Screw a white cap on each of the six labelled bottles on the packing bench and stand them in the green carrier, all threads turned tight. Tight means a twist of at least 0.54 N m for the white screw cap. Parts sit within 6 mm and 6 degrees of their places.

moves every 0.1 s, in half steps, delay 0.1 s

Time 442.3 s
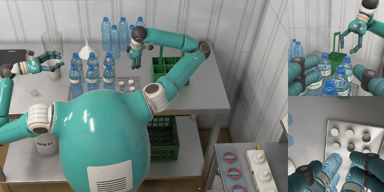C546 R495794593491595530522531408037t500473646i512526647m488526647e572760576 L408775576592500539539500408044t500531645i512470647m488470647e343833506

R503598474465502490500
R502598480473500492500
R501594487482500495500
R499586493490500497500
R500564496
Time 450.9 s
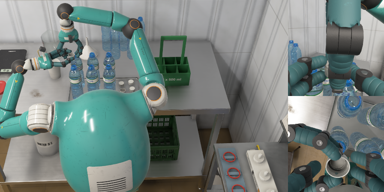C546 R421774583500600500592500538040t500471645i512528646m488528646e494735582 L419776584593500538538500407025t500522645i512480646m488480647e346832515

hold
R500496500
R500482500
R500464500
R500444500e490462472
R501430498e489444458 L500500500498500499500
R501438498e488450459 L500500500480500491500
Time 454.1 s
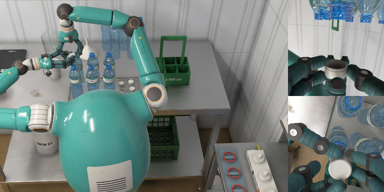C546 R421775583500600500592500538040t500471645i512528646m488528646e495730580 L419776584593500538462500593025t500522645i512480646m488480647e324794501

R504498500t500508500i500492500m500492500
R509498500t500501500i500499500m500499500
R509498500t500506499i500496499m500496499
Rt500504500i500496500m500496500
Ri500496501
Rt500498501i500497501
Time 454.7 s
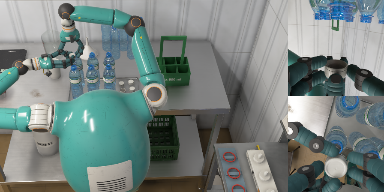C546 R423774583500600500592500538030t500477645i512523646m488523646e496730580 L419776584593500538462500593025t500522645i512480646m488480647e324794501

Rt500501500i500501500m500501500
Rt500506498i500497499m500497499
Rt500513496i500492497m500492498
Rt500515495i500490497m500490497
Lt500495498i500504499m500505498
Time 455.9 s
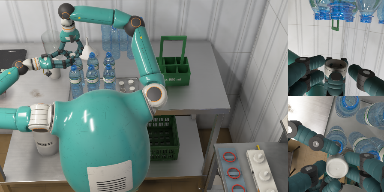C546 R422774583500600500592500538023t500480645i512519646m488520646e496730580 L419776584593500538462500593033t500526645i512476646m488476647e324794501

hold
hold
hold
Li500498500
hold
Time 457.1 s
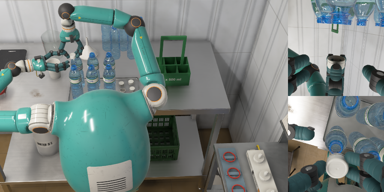C546 R422774583500600500592500538023t500480645i512519646m488520646e496730580 L410778580592505538462500592071t500545645i512456647m488456647e323793494

R500502500501464498500 L489566492481502547500
R501502503500440500500 L505574498477502554500
R499502502502420501500e498512508 L508574498476500555500
R498504499502406501500 L508570498480500553500
R498504499502400501500 L505564498482500549500
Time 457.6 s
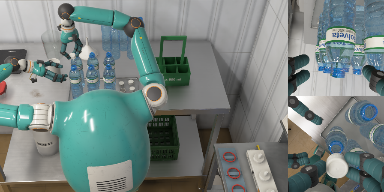C546 R422775583500600500561500579023t500480645i512519646m488520646e495733581 L407797578580551532462501593071t500545645i512456647m488456647e323773493

R497502501502398501500 L504548502486500538500
R499502502502398501500e497512505 L504532502491498525500
R500504500500400500500e501498498 L502516501495498513500
R498502499500400500500
R497504501502398501500e499504502
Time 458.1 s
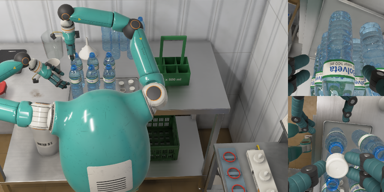C546 R422776583500600500471500596023t500480645i512519646m488520646e494736583 L407807578564572527462500592071t500545645i512456647m488456647e324772503

R497504501502398501500e500498500
R498502499500404500500
R498502499500414500500 L501500498
R498500499502432501500
R500502500500454500500
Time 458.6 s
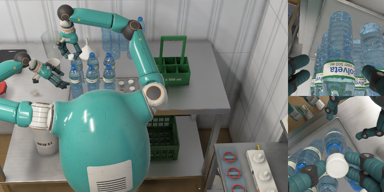C546 R421776583500600500408500539023t500480645i512519646m488520646e493738584 L407807577564572527462500592071t500545645i512456647m488456647e324772503

R500502500500478500500
R500500500500494500500
R500500500
hold
L502500501
L513504509
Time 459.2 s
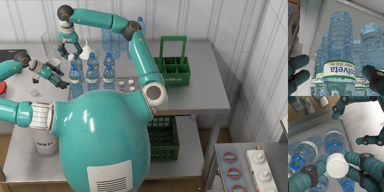C546 R421777583500600500403500524023t500480645i512519646m488520646e493740585 L407807577564572527462500592071t500545645i512456647m488456647e324772503

L527510517
L542516528
L550518530
L544518524
L531514515
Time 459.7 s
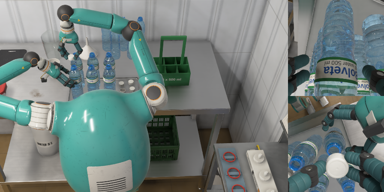C546 R421777583500600500403500524023t500480645i512519646m488520646e493740585 L417811583564572526462500593071t500545645i512456647m488456647e326778515

L515506506
hold
hold
hold
Lt500491500i500508500m500508500
Lt500488500i500512500m500512500
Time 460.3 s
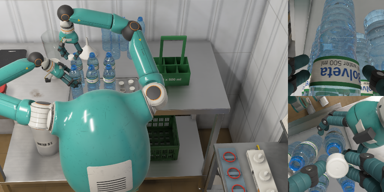C546 R421777583500600500403500524023t500480645i512519646m488520646e493740585 L420812585564572526462500592071t500544645i512457647m488457647e327780520

Lt500489500i500512500m500512500
Lt500496500i500503500m500503500
Lt500492498i500505499m500504499
Lt500486497i500509498m500508498
Lt500486497i500510498m500509498
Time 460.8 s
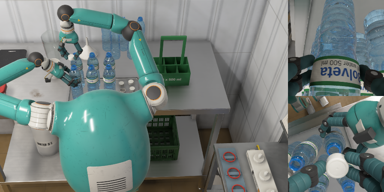C546 R421777583500600500403500524023t500480645i512519646m488520646e493740585 L420812585564572526462500592054t500535645i512465647m488465647e327780519

Lt500485497i500513498m500512498
Lt500485497
hold
hold
hold
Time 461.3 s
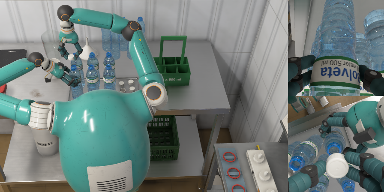C546 R421777583500600500403500524023t500480645i512519646m488520646e493740585 L420812585564572526462500592051t500534645i512466646m488467647e327780520

R502510501
R503524499
R504538500
R504544500
R504538500
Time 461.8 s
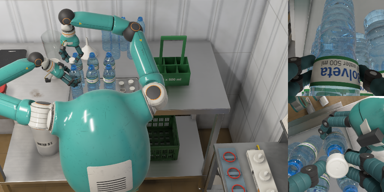C546 R422783583500600500403499524023t500480645i512519646m488520646e494742586 L420812585564572526462500592051t500534645i512466646m488467647e327780520

R503526499
R500514500
hold
hold
hold
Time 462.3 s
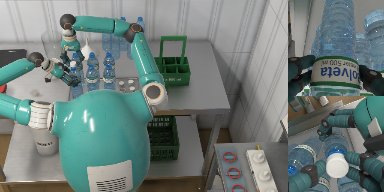C546 R422788583500600500403500524023t500480645i512519646m488520646e495745588 L420812585564572526462500592051t500534645i512466646m488467647e327780520

R501502498
R501504498
R500508500e501496498
R500510500
R500508500
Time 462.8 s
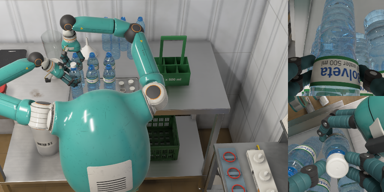C546 R422789583500600500403500524023t500480645i512519646m488520646e496745588 L420812585564572526462500592051t500534645i512466646m488467647e327780519

R500510500
R500510500
R500512500
R500510500
R500500500 L500500500
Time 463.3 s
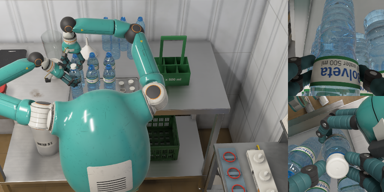C546 R422791583500600500403500524023t500480645i512519646m488520646e496746589 L420812585564572526462500592051t500534645i512466646m488467647e327780519

hold
hold
hold
hold
hold
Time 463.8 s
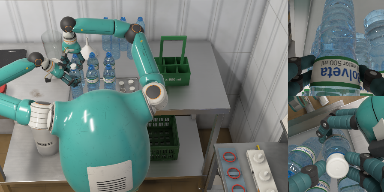C546 R422791583500600500403500524023t500480645i512519646m488520646e496746589 L420812585564572526462500592051t500534645i512466646m488467647e327780519

R500500500500502500500t500513495i500490497m500488496
R500502500500530500500t500518493i500487496m500485494
R500502500498564499500m500484494
R500504500498584499500i500486496
R499504502500588500500
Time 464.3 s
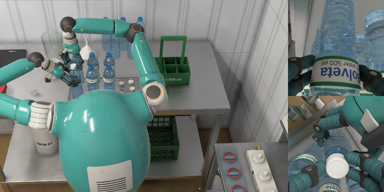C546 R422791583500600500415500553022t500480645i512519646m488519646e496745588 L420812585564572526462500592051t500534645i512466646m488467647e327780519

R500502500500588500500
R500502500498588499500
R500504500498588499500
R500502500498588499500
R502502501498588499500
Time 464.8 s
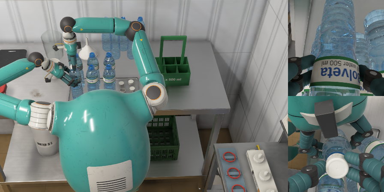C546 R422791583500600500482500598022t500480645i512519646m488519646e497741587 L420812585564572526462500592051t500534645i512466646m488467647e327780519

R502502501498588499500
R500502500500588500500
R500504500500588500500
R500502500498588499500
R502502501498588499500
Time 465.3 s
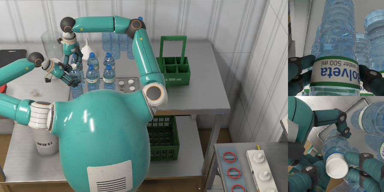C546 R422791583499600500561500579022t500480645i512519646m488519646e497737585 L420812585564572526462500592051t500534645i512466646m488467647e327780520

R503502499498588499500
R501502498498588499500
R501502498498588499500
R500502500500588500500
R501502498498588499500
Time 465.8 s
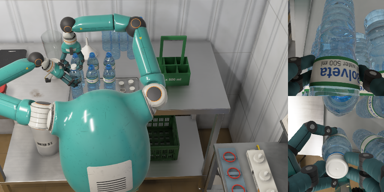C546 R422791583499600500600501508022t500480645i512519646m488519646e498732582 L420812584564572526462500592051t500534645i512466647m488466647e327780519

R501502498498588499500
R501502498498588499500
R499502497500586500500
R499502497500586500500
R499502497498588499500
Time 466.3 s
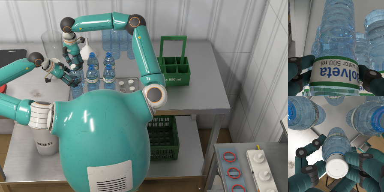C546 R422791583499600501574501432022t500480645i512518646m488519646e497727578 L420812584564572526462500592051t500534645i512466647m488466647e327780519

R499502497498588499500
R498504499498588499500
R499504497497588501500
R499502497497586501500
R499504497498586499500
